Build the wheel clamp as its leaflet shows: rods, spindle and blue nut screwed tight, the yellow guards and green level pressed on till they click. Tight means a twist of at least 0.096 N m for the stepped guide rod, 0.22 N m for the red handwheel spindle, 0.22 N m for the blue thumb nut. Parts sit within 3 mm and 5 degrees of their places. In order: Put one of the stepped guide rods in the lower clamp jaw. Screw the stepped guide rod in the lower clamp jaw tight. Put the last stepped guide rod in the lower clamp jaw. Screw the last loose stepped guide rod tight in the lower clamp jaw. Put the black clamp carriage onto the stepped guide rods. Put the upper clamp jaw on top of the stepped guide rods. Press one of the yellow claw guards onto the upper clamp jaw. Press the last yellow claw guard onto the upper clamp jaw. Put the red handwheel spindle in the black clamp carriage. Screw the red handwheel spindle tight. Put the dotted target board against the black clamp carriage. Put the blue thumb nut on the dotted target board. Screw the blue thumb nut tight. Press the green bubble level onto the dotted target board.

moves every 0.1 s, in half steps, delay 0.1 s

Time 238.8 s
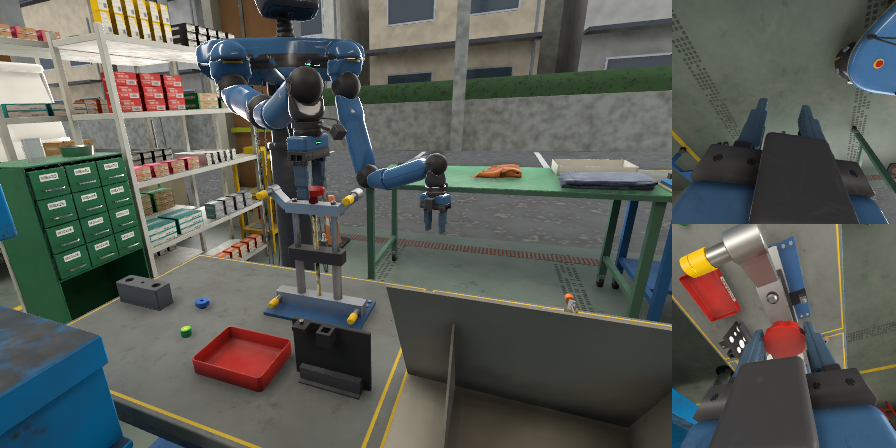C518 R483547452499600500550500586053e447501522 L581608553502600498430503571044e528568612

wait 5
R500500500500500500514
R500500500500500500512
hold
hold
hold
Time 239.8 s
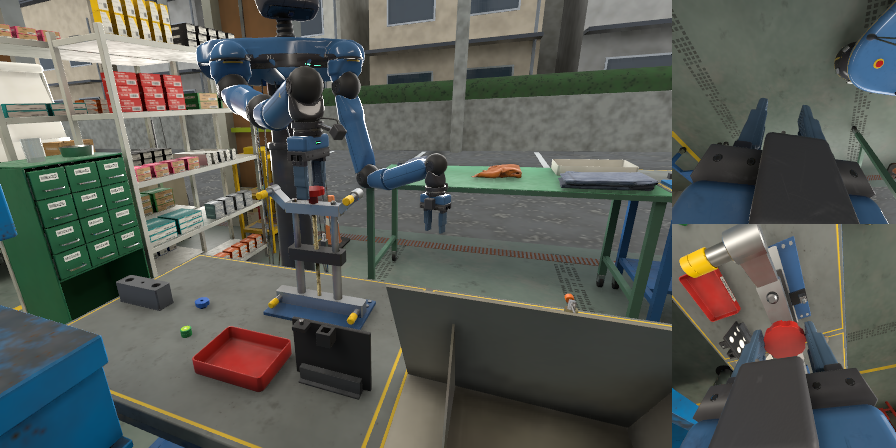C518 R483547452499600500550500586063e447501522 L581609553502600498430503571044e528568612

hold
R501488503
R505466503501502498500
R510444503501502498467
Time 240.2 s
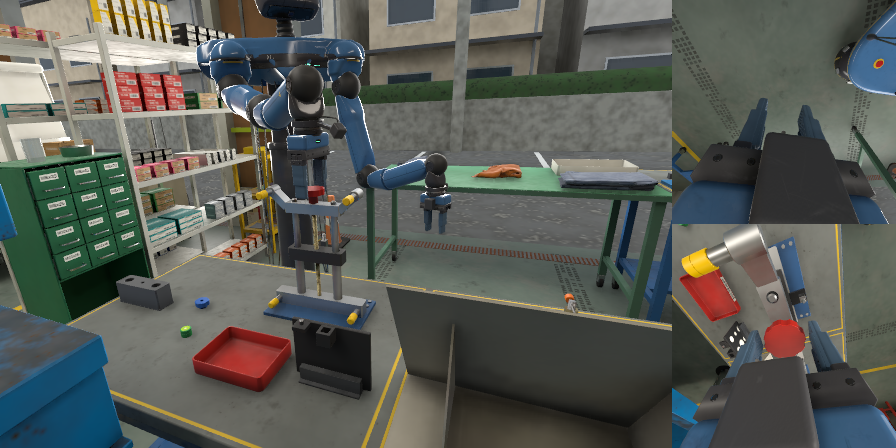C518 R483545452499600500551500586065e447501522 L581609553502600498430503571044e528568612

R505426503
R501426503
R499438502
R499460502
